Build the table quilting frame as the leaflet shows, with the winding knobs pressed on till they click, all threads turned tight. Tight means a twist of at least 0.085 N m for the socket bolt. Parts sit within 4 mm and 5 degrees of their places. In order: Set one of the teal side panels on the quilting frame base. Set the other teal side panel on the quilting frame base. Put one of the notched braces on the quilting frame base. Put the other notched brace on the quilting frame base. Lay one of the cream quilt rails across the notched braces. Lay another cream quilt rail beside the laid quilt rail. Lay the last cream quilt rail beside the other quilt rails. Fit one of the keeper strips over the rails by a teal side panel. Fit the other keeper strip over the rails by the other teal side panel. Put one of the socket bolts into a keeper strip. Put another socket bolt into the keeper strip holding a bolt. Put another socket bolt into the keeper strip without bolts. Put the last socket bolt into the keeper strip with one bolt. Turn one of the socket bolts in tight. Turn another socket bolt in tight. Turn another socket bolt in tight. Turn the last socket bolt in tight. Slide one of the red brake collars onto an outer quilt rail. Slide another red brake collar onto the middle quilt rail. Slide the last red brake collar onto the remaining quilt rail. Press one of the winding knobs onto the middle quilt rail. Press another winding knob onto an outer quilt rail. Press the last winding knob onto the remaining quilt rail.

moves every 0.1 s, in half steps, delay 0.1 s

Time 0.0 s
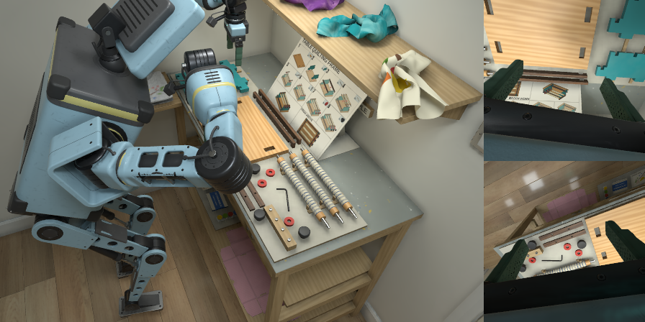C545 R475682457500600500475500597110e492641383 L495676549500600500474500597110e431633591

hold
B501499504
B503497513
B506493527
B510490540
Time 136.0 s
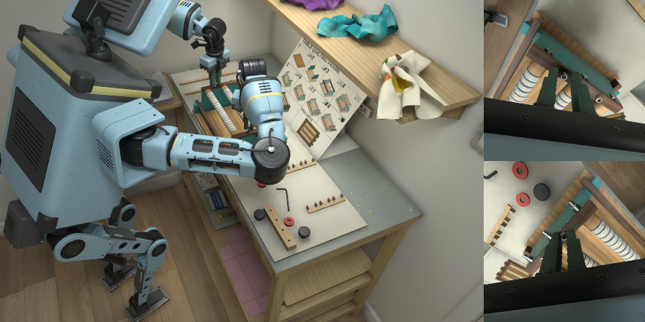C545 R508708491500600499402500520009e519671417 L477713560499600500567500574020e403645578

R499504504500498500500
hold
R500500500
R500500500
R500504500
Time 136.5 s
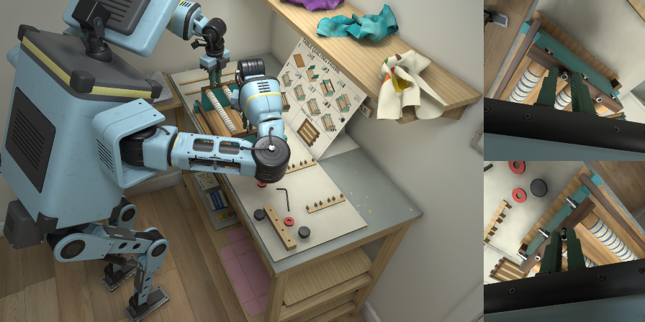C545 R508708492500600499402500519009e519671418 L477713560499600500567500574020e403645578

R500508500
R500510500
R500510500
R500512500e499496494
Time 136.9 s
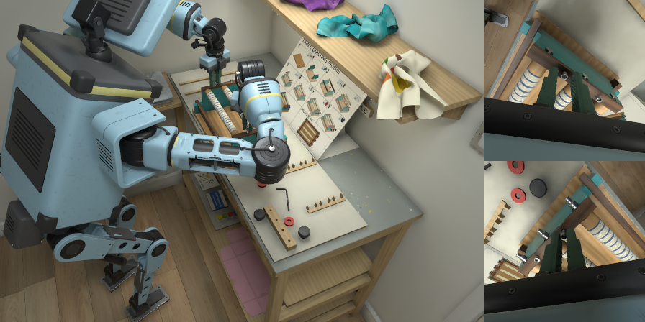C545 R508710492500600499402500519009e519672418 L477713560499600500567500574020e403645578

R500512500e499496494
R500510500e500502500
R500512500
R500500500 L500500500
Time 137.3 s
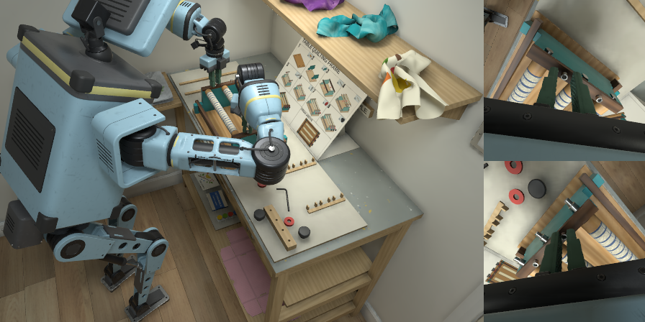C545 R508712492500600499402500519009e519672417 L477713560499600500567500574020e403645578

hold
hold
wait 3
R500500500500544500500 L500500500500544500480
R500500500500590500500 L500500500500590500500
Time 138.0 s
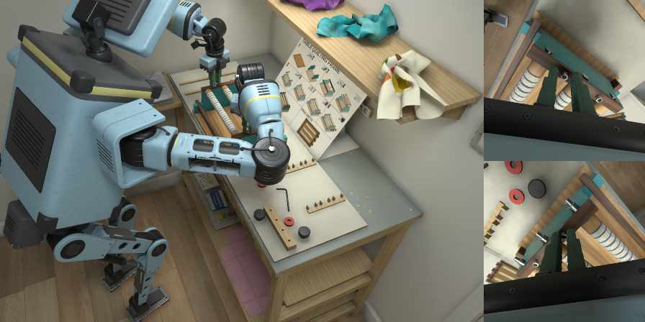C545 R508712492500600499403500524009e519672417 L477713560499600500570500572020e403646578

R500500500500604500500 L500500500500604500500
R500500500500604500500e500494500 L500500500500604500500
R500500502500604500500 L500500500500606500500
R500500502502604500500 L500500500500606500500
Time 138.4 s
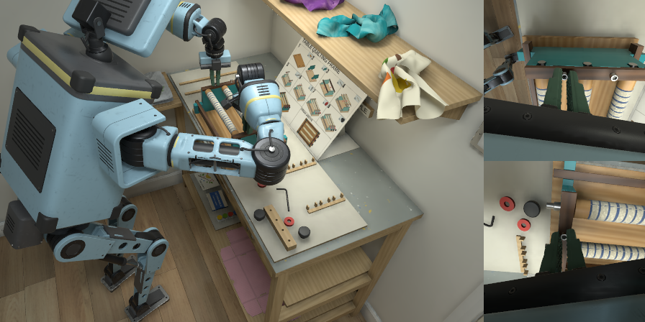C545 R508712492500600499448501585009e519671417 L477713560499600500600501501009e403649579

R500500502502604500500 L500500500500606500500e501508502
R500500500500606500500 L500500500500606500500
R500500500500606500500 L502500500498606500500
R500500502500606500500 L500500500498606500500
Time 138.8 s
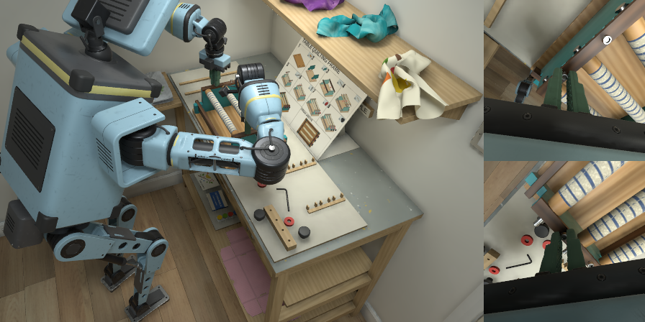C545 R508712492500600499525501597009e519671417 L477713560499600501570501429009e403651580

R500500502502604500500 L500500500500604500500
R500500502502604500500e500496498 L500500500500606500500
R500500500500604498500 L502500500500606500500e502504500
R501500502500604500500 L502500500500604500500
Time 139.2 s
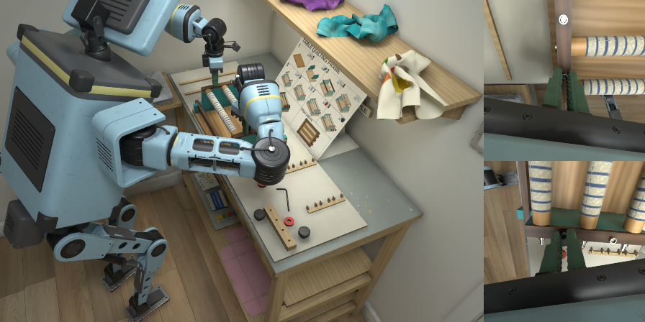C545 R508712492500600499586501550009e519671417 L477713560499600500497500400009e403654581

R501500502500606500500 L502500500500606500500
R501500502500606500500 L500500500500606500500
R501500502500606498500 L500500500500606500500
R504500501500604498500e500496498 L500500500500604502500
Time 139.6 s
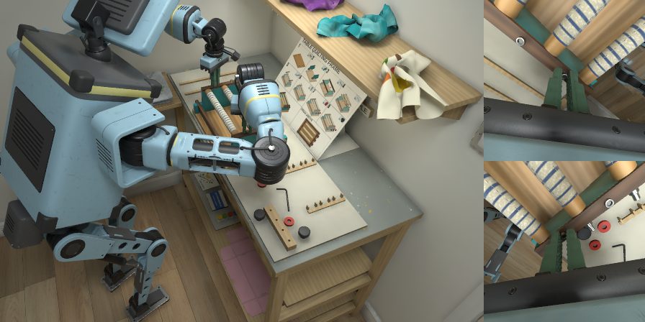C545 R508712492499600499596500473009e519671417 L477713560500600501426500432009e403656581

R504500501500604498500 L500500500500604502500
R504500501500606500500 L500500500500606500500
R504500501500606500500 L500500500498606500500e502500500
R504500501500606498500 L500500500500606502500
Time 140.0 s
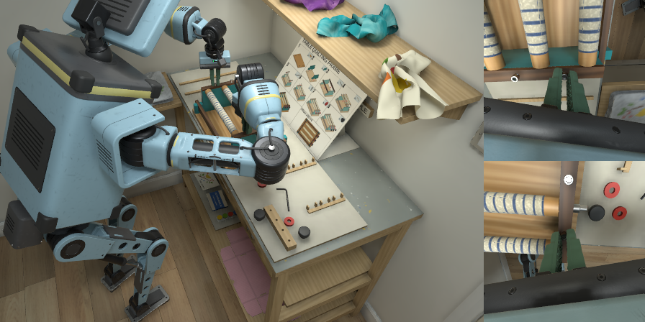C545 R507712492499600499548500413009e519671417 L477713560500600501400500506009e403657581

R504500501500606498500e500494500 L500500500500606502500
R504500501500606498500 L500500500500606500500
R504500501500604500500 L500500500500604500500
R504500501500604500500 L500500500500604502500
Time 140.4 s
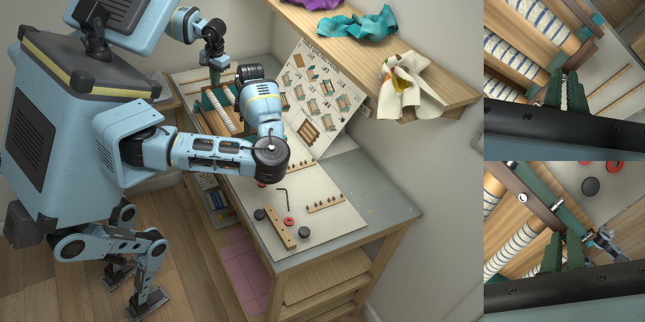C545 R508712492499600499471499404009e519671417 L477713560500600500435500576008e403658582

R504500499498606500500 L500500500500606502500
R504500499499598498500e500494500 L500500500500600500500
R502500500500562498500 L500500500500562500500
hold
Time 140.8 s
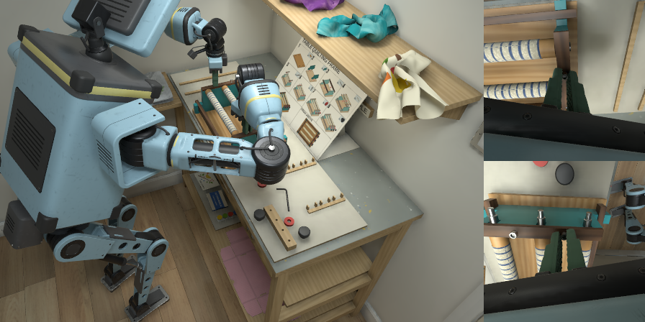C545 R508712492500600499415499448009e519670417 L477713560500600500503500600008e403660582

R502500500
R502500500500500500500 L500500500500500500500
R502500500500492500510 L500500500500492500510
R502500500500454500500 L500500500500454500500
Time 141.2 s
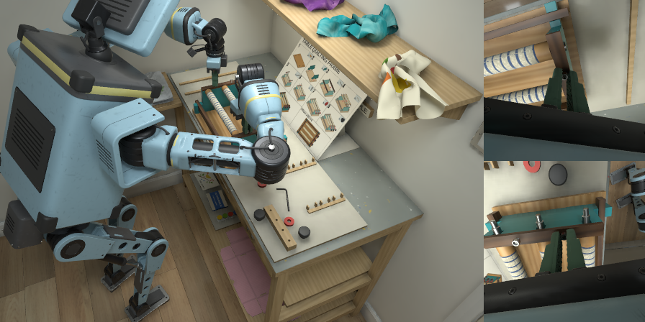C545 R508712492499600499413499451009e519670417 L477713560499600500505500600008e403660582

R502500500500414500500 L500500500500414500500
R500500500500396500500 L500500500500396500500e498488500
R500500500500392500500 L500500500500394500500
R500500500500390500500e500496500 L500500500500394500500
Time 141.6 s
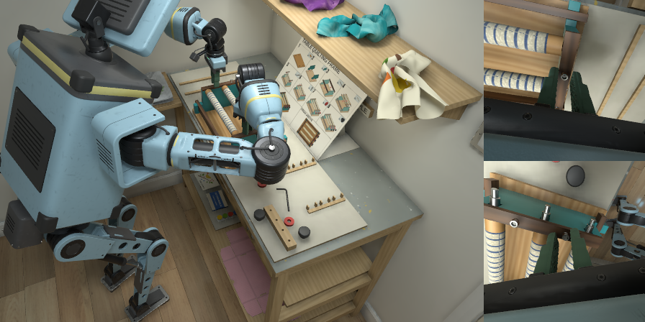C545 R508712492499600499459499409019e519671417 L477713560499600500445500584018e403658581

R500500500500392500500 L500500500500392500500
R500500500500392500500 L500500500500392500500
R500502500500390500500 L500500500500392500500
R500500500500392500500 L502500500500394500500
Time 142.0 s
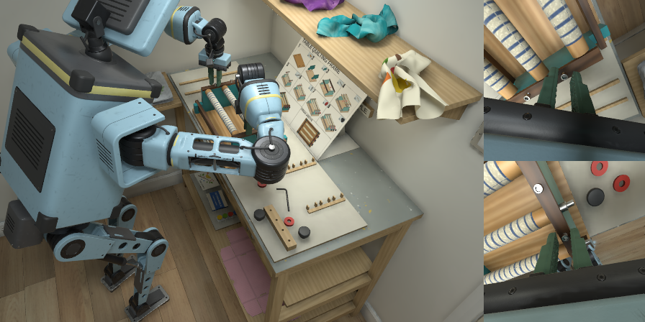C545 R508712492500600499539499408019e519671417 L477713560499600500402499517018e403657581

R500500500500392500500e500496498 L502500500502394500500
R500500500502392500500 L500500500502392500500
R500500500502392500500 L498500500500392498500
R500500500500392500500 L498500500500392498500e500490500
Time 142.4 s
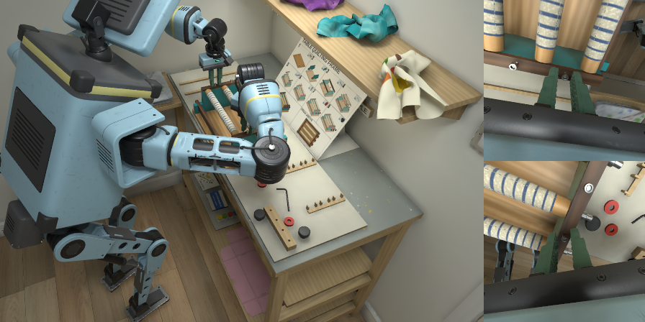C545 R508712492500600500594500466019e519671417 L477713560499600500420500440018e403656581

R500500500500392500500 L500500502500392500500
R500500500500392500500e500496500 L502500500500394500500
R500500500500392500500 L500500500500394500500
R500500500500392500500 L500500500500392500500
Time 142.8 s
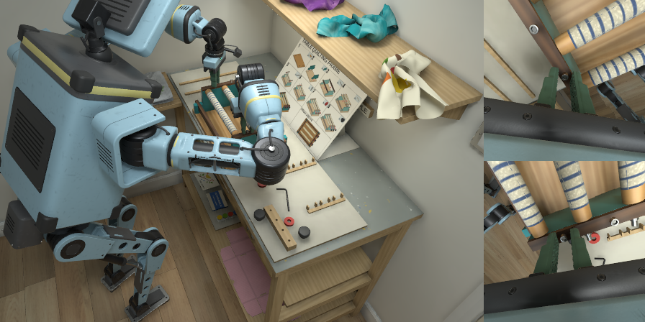C545 R508712492500600499589500546019e519671417 L477713560499600500488500401018e403654581

R500500500500390500500 L500500500500392500500e501486496
R500500500500392500500 L500500500500394500500
R500500500500392500500 L500498500500394500500
R500500500500392500500 L498500500500392500500
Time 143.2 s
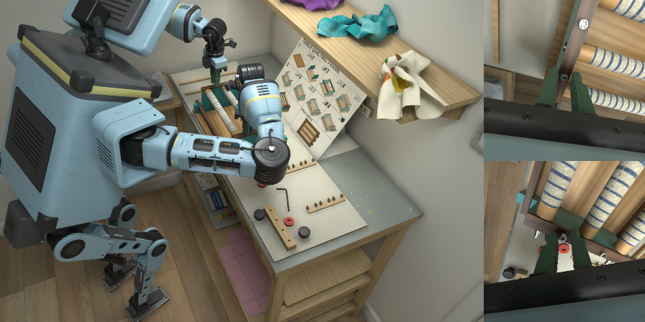C545 R508712492500600500527500596019e519672417 L477713560499600500564500423018e403651580

R500500500500392500500e500496498 L500500500502392500500
R500500500500392500500 L500500500500392500500
R500500500500392500500 L500500500500394500500e501482494
R500500500500392500500 L500500500500394500500
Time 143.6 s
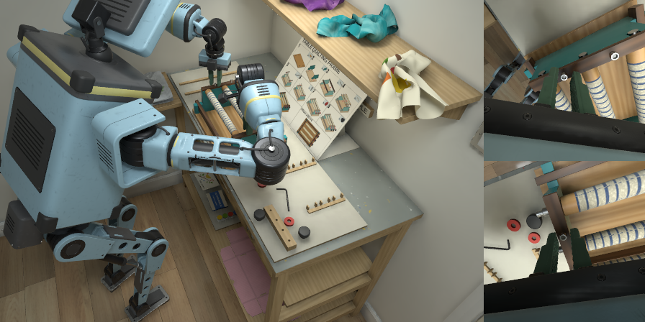C545 R508712492500600500448500585019e519672417 L477713560500600500600500494018e403649579

R500500500500392500500 L500500498500392500500
R500500500500392500500 L500502498500392500500
R500500500500400500500 L500500500500400500500
R500500500500436500500 L500500500500438500500
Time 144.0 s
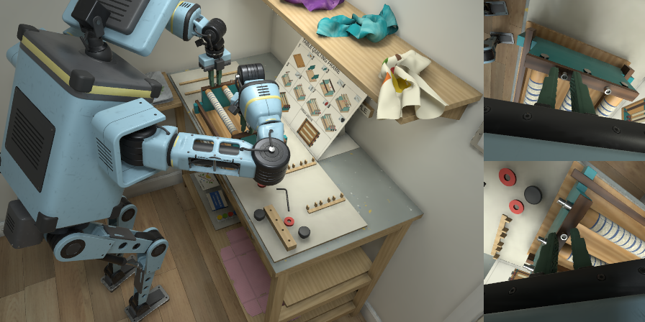C545 R508712492499600500402499521019e519672417 L477713560500600500573500568018e403646578

R500500500
L500500500500498500500
hold
R500500500500508500481 L500498500500508500481
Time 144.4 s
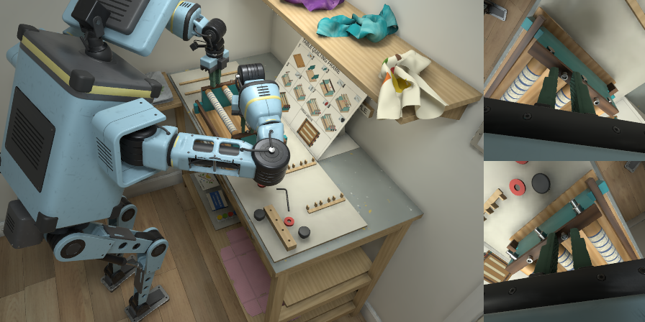C545 R508712492499600500400499502019e519673417 L477713560500600500560500580018e403645578

R500500500500546500500e500494498 L500500500500546500500
R500500500498586500500 L500500502500586500500
R500500500498604500500 L500502502500604500500
R500500500500608500500 L500502502500606500500
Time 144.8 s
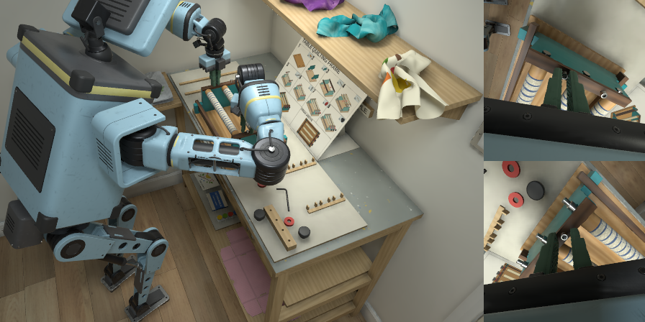C545 R508712492500600499410500544015e519672417 L477713560500600500588500547009e403648579

R500500500500608500500e500496498 L500502502500606500500
R500500500500608500500 L500502500502608500500e502506500
R500500500500608500500 L502502500500608500500
R500500502500608502500 L502502500500608500500
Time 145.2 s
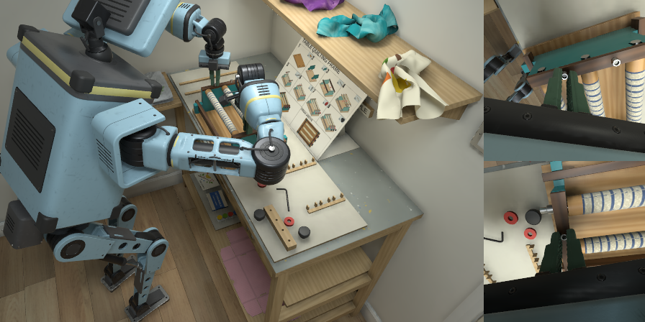C545 R508712492500600499471501596009e519671417 L477713560499600500595501469009e403650580

R500500502500608502500 L501502502500606498500
R500500502500608500500 L502500500500608498500
R500500502500608500500e501496496 L502500500500608500500
R500500502502610500500 L502500500500608500500
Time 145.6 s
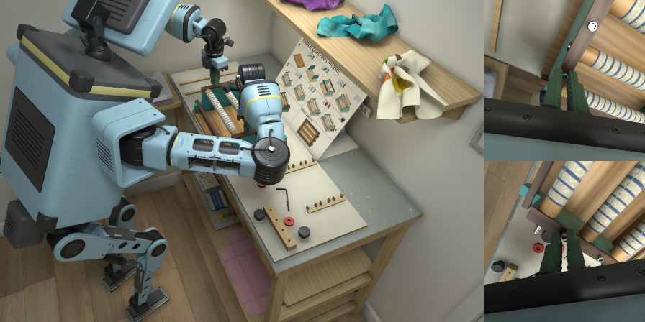C545 R508712492499600499551501586009e519671417 L477713560499600501542501409009e403653580

R500500502500608500500 L502500500498606500500e497506503
R500500502500608500500 L502502500498606500500
R501500502500608500500 L502500500500608500500
R501500502500610500500 L502500499500608500500
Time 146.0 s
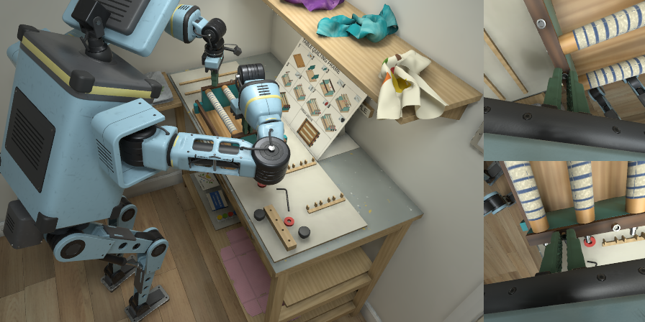C545 R508712492499600500598501521009e519671417 L477713560499600500463500407009e403655581

R501500502500610500500e500496498 L502500499498608500500
R501500502500608498500 L502500499498608500500
R503500503500608498500 L502500499500606500500
R503500503502608500500 L502500499500608500500e500504500
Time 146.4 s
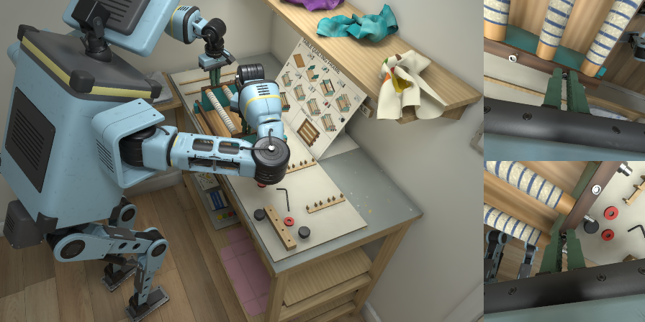C545 R508712492499600499582500443009e519671417 L477713561500600500407500463009e403657581

R504500501502608500500 L500500498498608500500
R504500501500610500500 L500500498498608500500
R504500501500610500500e500494500 L500500500500608502500
R504500501500608498500 L500500500500608502500
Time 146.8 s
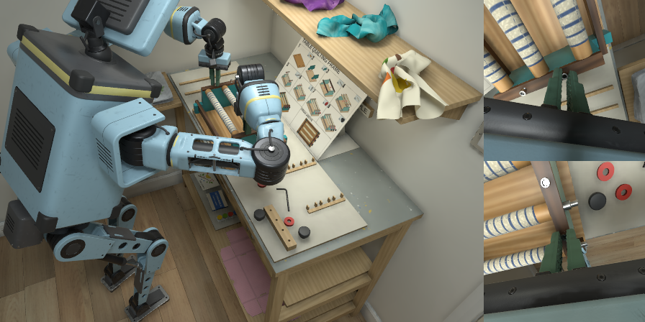C545 R508712492499600500514500401009e519671417 L477713560500600500410500543009e403658581

R504500501499608498500 L500500500500606500500
R504500501498610500500 L500500500500606500500e500498500
R504500501500610500500 L500500500500608500500
R504500501500600500500e500494500 L500500500500600500500
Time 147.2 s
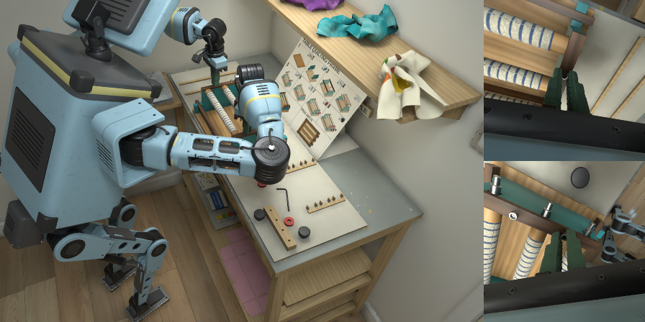C545 R508712492499600499437499423008e519671417 L477713560500600500469500595009e403659581

R502500500500562500500 L500500500500562500500
R502500500500522498500 L500500500500522500500
R502500500500504500500
hold
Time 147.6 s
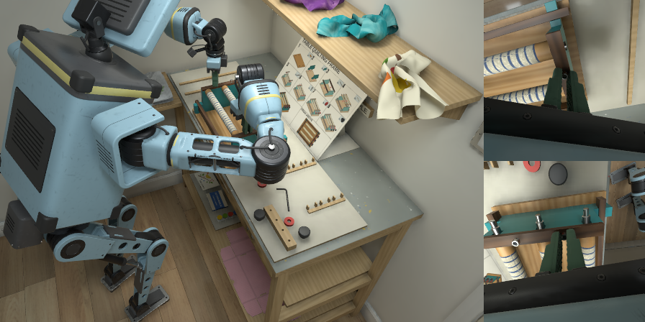C545 R508712492500600500412500452008e519670417 L477713560500600500507500600009e403659582

hold
R502500500500454498510 L500500500500454500510
R502500500500408498500 L500500500500410500500
R502500500500392500500 L500500502500394500500
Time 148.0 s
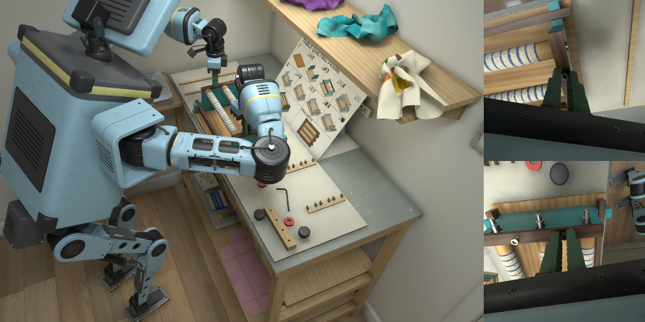C545 R508712492500600500426500433019e519671417 L477713560500600500483500599019e403659582

R500500500500392500500 L500500502500392500500
R500500500500392500500e500496500 L500500500500392500500
R500500500502392500500 L500500498500394500500
R500500500502390500500 L500500500500392500500e500486498
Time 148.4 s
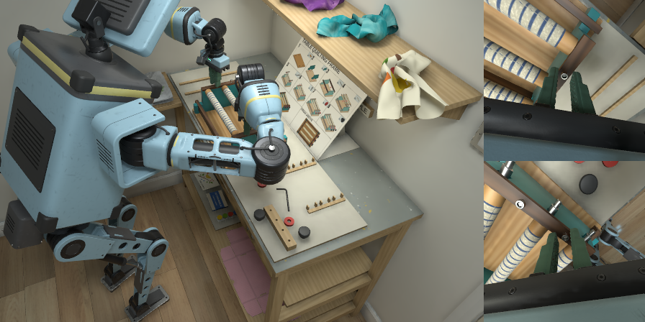C545 R508712492499600500499500400018e519671417 L477713560500600500417500555019e403658582

R500500500500390498500 L500502500500392502500
R500500500500392498500 L500500500500394500500
R500500500500392500500e500496500 L500500500500394500500
R500500500500392500500 L500500500500392500500
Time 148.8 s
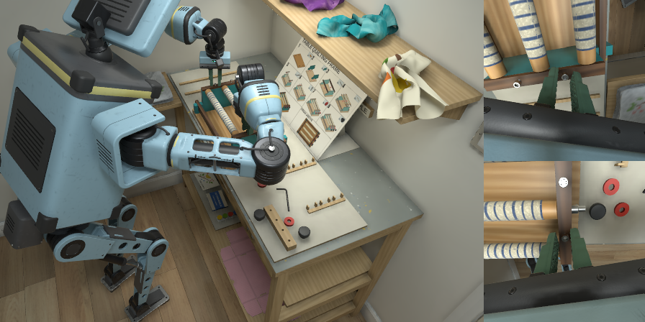C545 R508712492500600500573500431018e519671417 L477713560500600500403500478019e403656581

R500500500502392500500 L500500500500392500500
R500500500502392500500 L500500500500392500500
R500500500500392500500 L500500500500392500500
R500500500500392500500e500496500 L500500500500392500500
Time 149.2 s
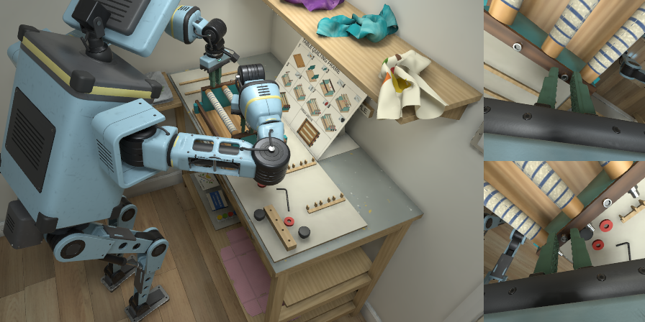C545 R508712492499600500600501506018e519672417 L477713560499600500450500413019e403655581

R500500500500392500500 L500500500500394500500
R500500500500392500500 L500500500500394500500
R500502500500392500500 L500500500500392500500e499486498
R500500500502392500500 L500500500500392500500
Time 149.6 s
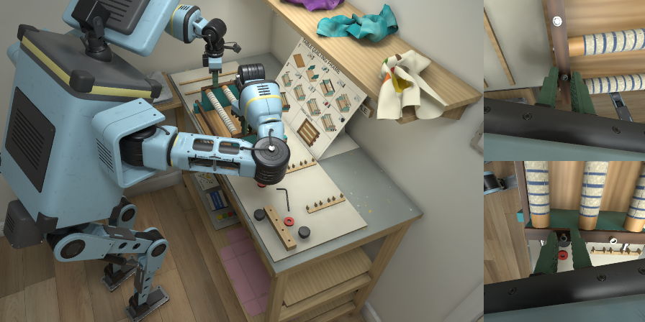C545 R508713492499600499563501577018e519672417 L477713560500600500529500404019e403653581

R500500500502390500500 L500500500500392500500
R500500498500390498500 L500500500500392500500
R500500500500392498500e500496498 L500498500500394500500
R500500500500392500500 L500500500500394502500
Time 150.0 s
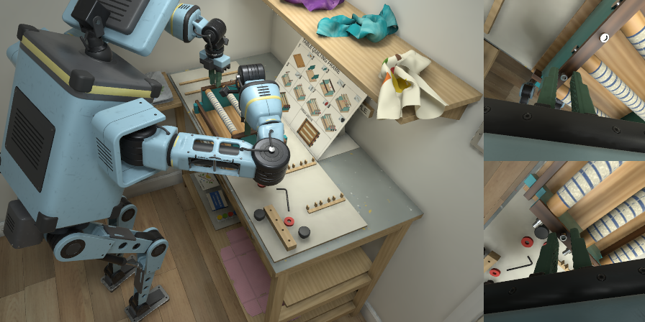C545 R508712492499600500486500599018e519672417 L477713560500600500589500455019e403651580

R500500500500392500500 L500500500500392502500
R500500500500392500500 L500500500502392500500e499482494
R500500500500392500500 L500500500500392500500
R500500500500392500500e500496498 L498500500500394500500
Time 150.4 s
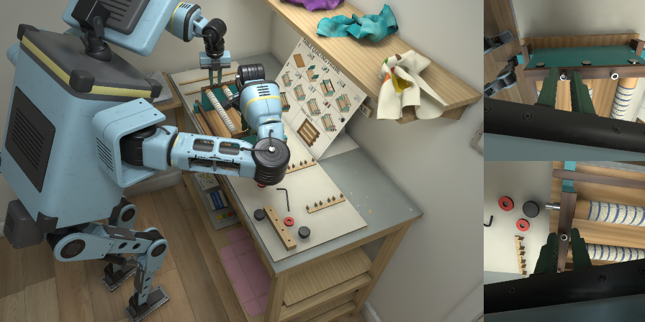C545 R508713492499600499418500557018e519673417 L477713560500600500594500535019e403648579

R500500500500400500500 L500498500500400500500
R500500500500438500500 L500500498500438500500
R500500500500478500500 L500502500500478500500
hold
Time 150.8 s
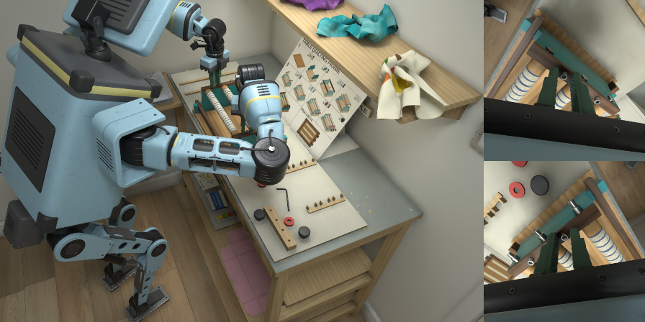C545 R508713492499600499400499502018e519672417 L477713560500600500559500580019e403646578

hold
R500500500500546500482 L500498500500546500481
R500500500500592500500 L500500500500592500500
R500500500500608500500 L500500500500606500500
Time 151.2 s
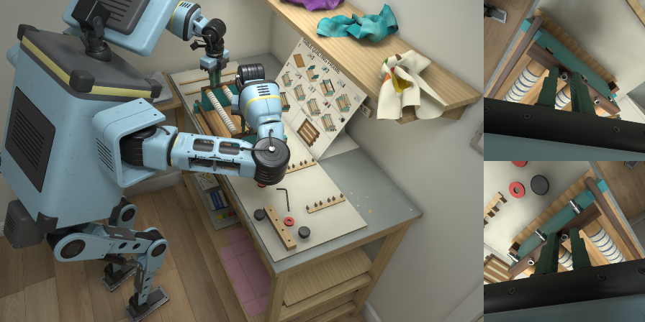C545 R508712492499600499403499525009e519672417 L477713560500600500576500565009e403647579

R500500500500608500500e500494500 L500502502500608500500
R500500500500608500500 L500502502500608500500
R500500500498608500500 L502502500500608500500e502508500
R500500500498608500500 L502502500500608500500
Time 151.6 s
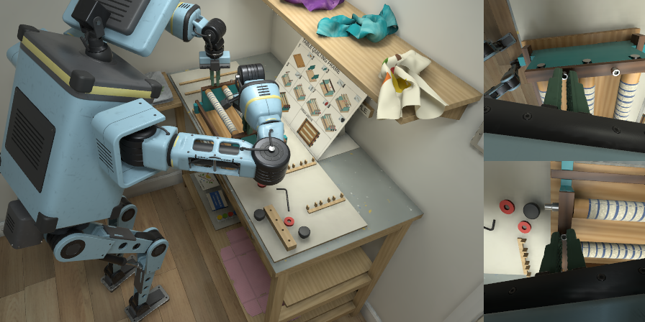C545 R508712492500600499453500588009e519672417 L477713560500600500599500489008e403650580

R498500501500608500500 L502502500500608500500
R498500501500608500500 L502500500500606498500
R500500502500608502500e500496498 L502500500500606498500
R500500502500608502500 L502500500500608498500
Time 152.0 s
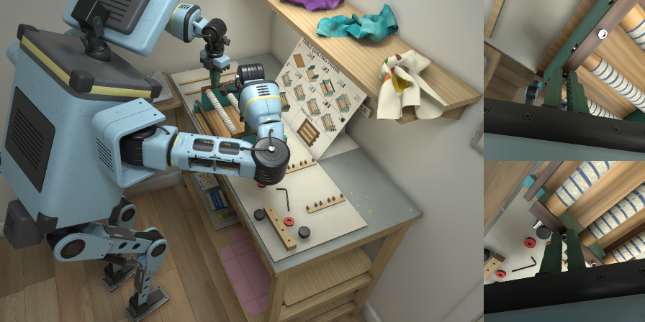C545 R508712492499600499532501595009e519671417 L477713560500600500560500420008e403652580

R500500500500608500500 L502500500500608500500
R500500502500608498500 L502500500500608500500
R500500502500610500500e500496498 L502500500500608500500
R501500502500608500500 L502500500499608498500e501506502
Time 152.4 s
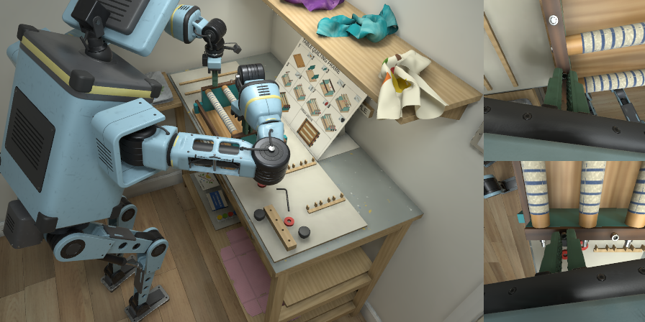C545 R508712491499600499591501541009e519671417 L477713560499600500482500402008e403655581

R501500502500608500500 L502500500499608498500
R501500502500608500500 L502500499500608500500
R501500502500608500500e499496496 L502500499500608500500
R501500502500610498500 L502500499500606500500
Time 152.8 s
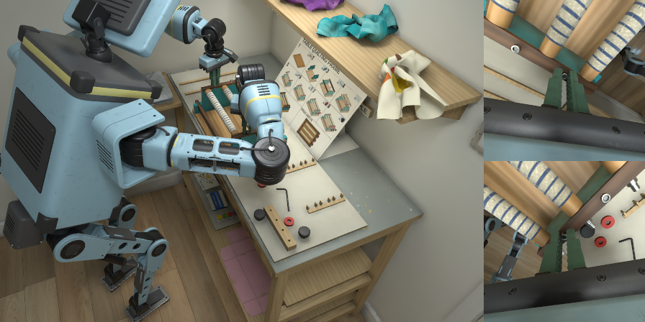C545 R508712491498600499592501461009e519671417 L477713560499600500416500446008e403656581

R503502503500610498500 L502500500500606500500
R503502503500608500500 L500500500500608500500
R504500501500608500500e500496498 L500500498498608500500
R504500501500608498500 L500500500500608500500
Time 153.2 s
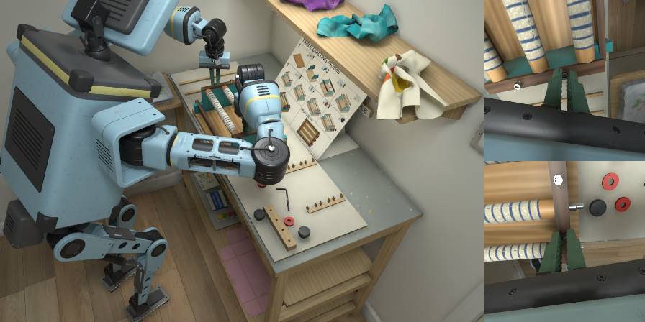C545 R508713492498600499534500406009e519671417 L477713560500600500403500524008e403658581

R504500501500608498500 L500500500500608500500
R504500501500610500500 L500500500500608500500
R504500501498610500500e500494500 L500500500500608500500e502498500
R504500501498610500500 L500500500500608500500
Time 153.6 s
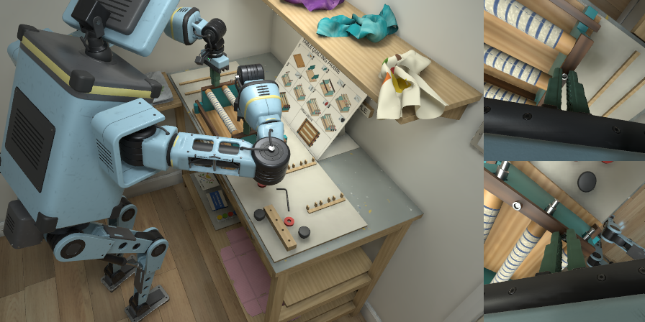C545 R508713492499600500454499411009e519671417 L477713560500600500451500587008e403659582

R504500501498602500500 L500500500500600500500
R502500500500562498500 L500500500500562500500
R502500500500522498500 L500500500500522500500
hold
